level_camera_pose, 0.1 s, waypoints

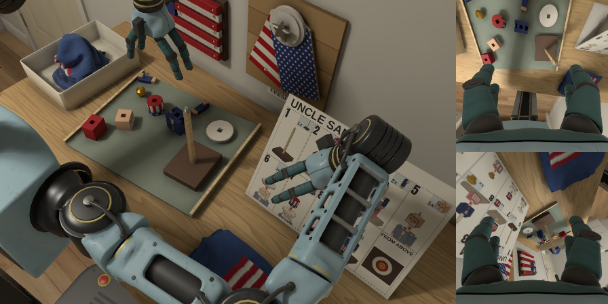R 142 656 429, -32 89 31, -90 -18 -41, 112, tips 19 -66 131, 19 66 131, -19 66 131, -19 -66 131. L -155 586 704, 0 100 0, 85 0 -53, 112, tips 19 66 131, 19 -66 131, -19 -66 131, -19 66 131. Base. Camera 935, 0 80 61, 100 1 0
R535664357468589531410482459112t500500500i500500500m500500500r500500500 L461647426500600500585500447112t500500500i500500500m500500500r500500500 B500500500

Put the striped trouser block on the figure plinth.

R538660366469592523438499422112
